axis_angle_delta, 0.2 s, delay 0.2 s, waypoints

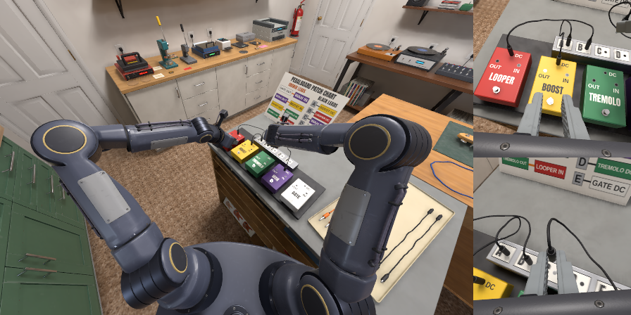R 638 -122 151, 68 -20 -70, -28 -96 0, 10. L 573 91 179, 58 -40 -71, -57 -82 0, 22. Base. Camera 50 10 688, 64 8 -77, 12 -99 0

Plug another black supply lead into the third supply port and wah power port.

right position: -0.4 0.3 -3.5; rotation: 0.25 0.82 -0.52 0.5; gripper: 0.0
left position: 2.1 3.9 0.0; rotation: 0.09 -0.12 -0.99 1.9
base: 0.0 0.0 0.0
